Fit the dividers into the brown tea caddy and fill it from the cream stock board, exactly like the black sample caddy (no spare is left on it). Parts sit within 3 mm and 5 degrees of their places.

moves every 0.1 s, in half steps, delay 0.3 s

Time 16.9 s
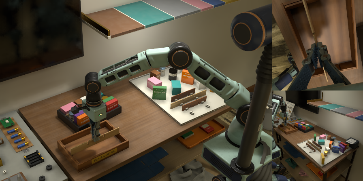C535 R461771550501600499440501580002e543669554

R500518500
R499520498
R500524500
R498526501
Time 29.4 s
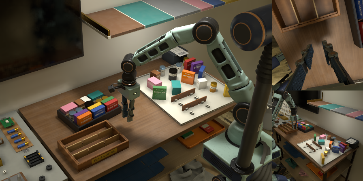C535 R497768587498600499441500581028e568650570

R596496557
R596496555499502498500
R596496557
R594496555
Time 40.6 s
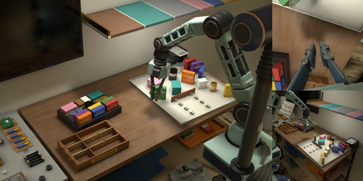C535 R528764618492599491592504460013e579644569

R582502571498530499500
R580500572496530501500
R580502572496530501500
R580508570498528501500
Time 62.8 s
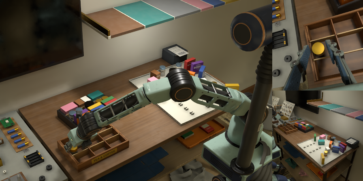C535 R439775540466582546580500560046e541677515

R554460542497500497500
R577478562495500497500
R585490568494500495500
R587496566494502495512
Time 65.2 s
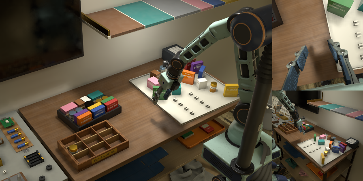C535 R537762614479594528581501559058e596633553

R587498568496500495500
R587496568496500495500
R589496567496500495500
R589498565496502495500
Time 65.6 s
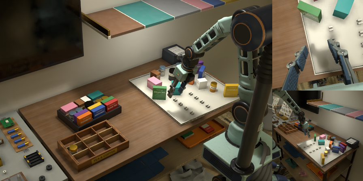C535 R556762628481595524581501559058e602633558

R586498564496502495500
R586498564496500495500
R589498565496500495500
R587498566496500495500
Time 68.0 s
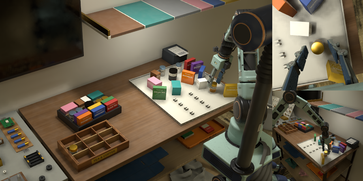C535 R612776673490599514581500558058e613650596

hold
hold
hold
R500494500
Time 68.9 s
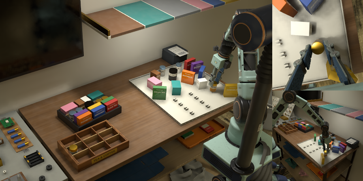C535 R612773673490599514581500558034e613649594

R413490434498484501500
R411496435498484501500
R411498435498484501500
R411498433498484501500
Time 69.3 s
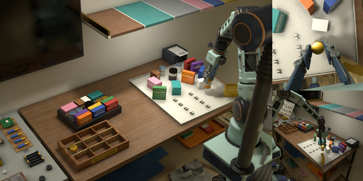C535 R600765664489598514577499564034e609642584

R411496433500484500500
R411496435500484500500
R413498434498484501500
R411498435498484501500
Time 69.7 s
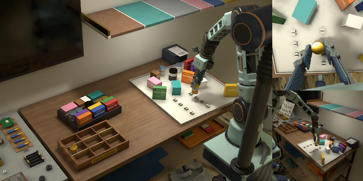C535 R580764649488599512568500573034e605638575

R411496435498482501500
R411496435498482501500
R413498434501484502500
R413498434501484502500
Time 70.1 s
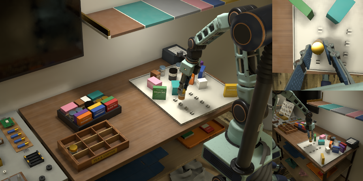C535 R561763634487599511559499581034e601636568

R411496433498484501500
R411496435498484501500
R411496435498482501500
R411496433501482502500
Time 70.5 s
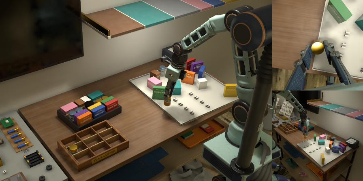C535 R542763620485598509548499588034e596636564

R411498433501482502500
R413498432500484500500
R411496435498484501500
R411496435499484502500
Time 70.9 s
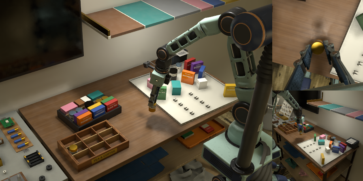C535 R522762605485599507536499593034e589637562

R413496434501484502500
R410496431501482502500
R411498433500482500500
R413498434498484501500
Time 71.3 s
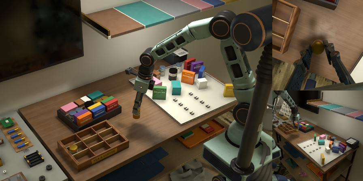C535 R503761591484599504525500597034e580640561

R413496434499484502500
R411496435501484502500
R411496435501484502500
R411498433501484502500
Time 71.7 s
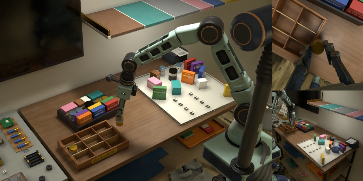C535 R484761576484599502512500599034e569646559

R413498432501484502500
R416502436501484502500
R421508440499484502500
R443518457499490502500
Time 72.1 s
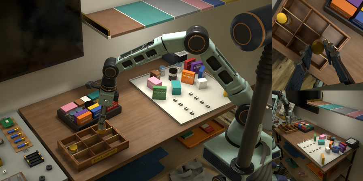C535 R467760564484599501501500600034e556655556

R465526473501494502500
R484518488
R495506497
hold
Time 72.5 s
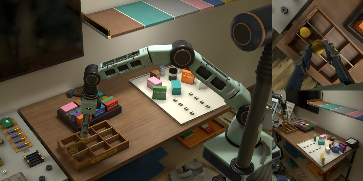C535 R448762549484599498489500599034e544668552

hold
R497504497499500502500
R494510493
R496516493
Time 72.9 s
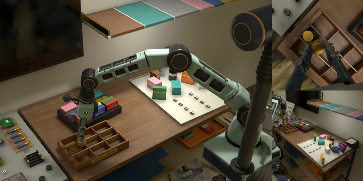C535 R446764548483599499488499599034e542670551

R499522496
R500530500
R498536501
R500534500
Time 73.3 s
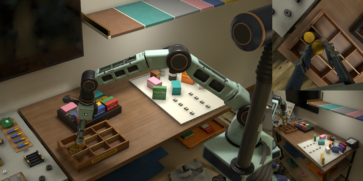C535 R445766546482598498488500599034e541671551

R502528499
hold
R500518500
hold
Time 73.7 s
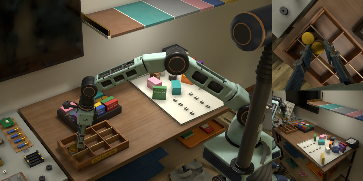C535 R445773546482598498488500599034e540673551

hold
R502506499
R502496499501498498500
R500492500502492499500
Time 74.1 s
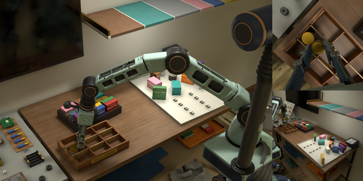C535 R445773546481598497488501599034e540673551

R498492501502484499500
R500496500500474500500
R501500502500468500500
R501500502500468500500
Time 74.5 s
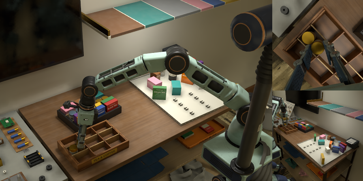C535 R445772546482598497485500599034e540673551

R500500500500472500500
R501504502500480500500
R500510500500488500500
R499516498
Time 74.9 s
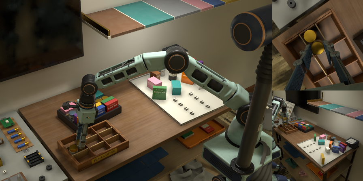C535 R445772546483598494464500593034e540674555

R500518500
R500512500
hold
R500500500
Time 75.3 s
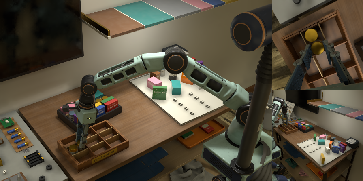C535 R445774546484598492454500589034e539676556

hold
R500500500500500500510
R500500500500500500505
hold
hold
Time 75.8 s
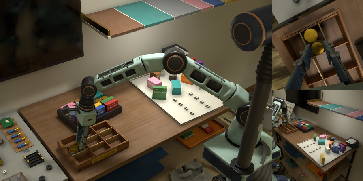C535 R445775546484598492454500589034e539676556

R500496500
R500472500
R506448505
R530450531500504500500
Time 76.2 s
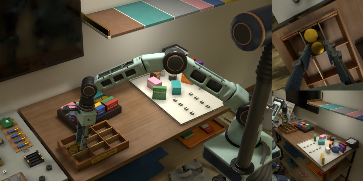C535 R445775546484598492454500589039e539676556

R555466559500506500500
R569480575499508498500
R573492576499508498540
R574498578499508498540
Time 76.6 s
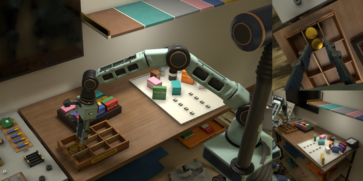C535 R448767549483598493456499590039e543670557

R574496580499508498540
R574498580499508498540
R577498581500510500534
R576498579500510500500
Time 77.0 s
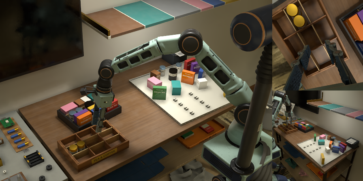C535 R463764566483598493461499592049e555659565

R576498578499508498500
R574498578499508498500
R574498580501508498500
R573498576501508498500
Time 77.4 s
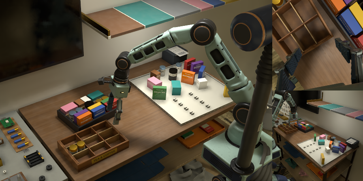C535 R480764583482598494467500595096e567651571

R574498578499508498500
R574498580499508498500
R574498580499508498500
R573498576500508500500
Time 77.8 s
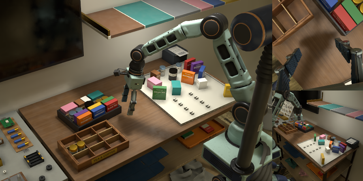C535 R496763600482598495473500596096e578647576

R576498578502510499500
R576498579501510498500
R574498578499508498500
R574498578500508500500
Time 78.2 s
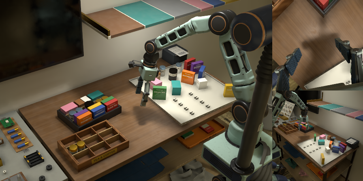C535 R512763618482598496479500598096e587646581

R576496579500508500500
R576498578499508498500
R574500578501508498500
R574498578502508499500
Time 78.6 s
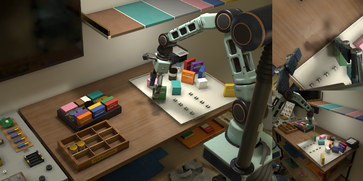C535 R529762635482598497486500599096e594646585

R572498574500508500500
R574502578500510500500
R568510572500508500500
R549520550502506499500
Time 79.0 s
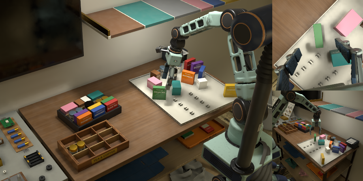C535 R545762652482598498492500600096e600648591

R529526533
R511518516
hold
hold
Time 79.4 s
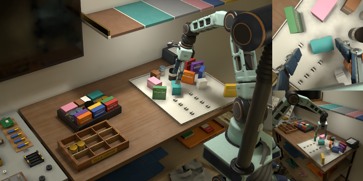C535 R559764667482598499498501600096e606653598

hold
R496520499499500498500
R493540498
R494546500
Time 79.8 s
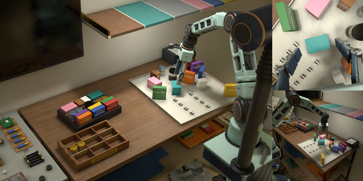C535 R561766669482598500498500600096e606654600

R498536499
R498520501
hold
hold
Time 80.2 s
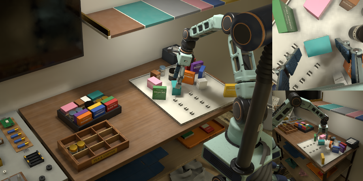C535 R560772669483599499498501600096e604657603

R500498500500500500471
hold
hold
hold
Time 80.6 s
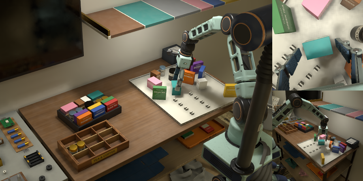C535 R559776669483599499498500600096e604658604

hold
hold
R500496500
R500474500
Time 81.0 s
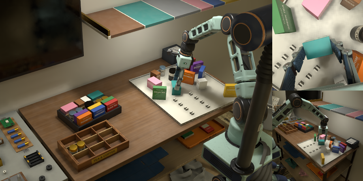C535 R559775669483599499498500600070e604658604

R499444498
R495418491500502500500
R490404480498504501500
R477414457498506501500
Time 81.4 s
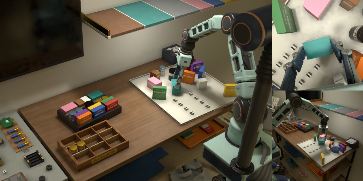C535 R559771669483599499498500600070e604657603

R466434437500510500500
R456456417500514500500
R454478409498516501500
R451490406498516501500
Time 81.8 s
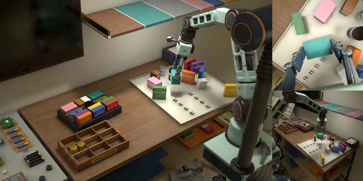C535 R556753662482598500502500600070e605649593

R448494405498516501500
R448494405498516501500
R450494404498516501500
R451494406498514501500
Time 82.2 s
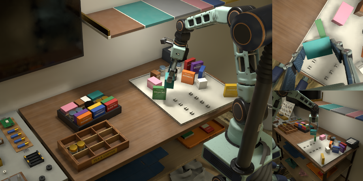C535 R546748642483598503514500599070e603640578

R450494404498514501500
R450496409498516499500
R447496407498516501500
R443498407498516501500
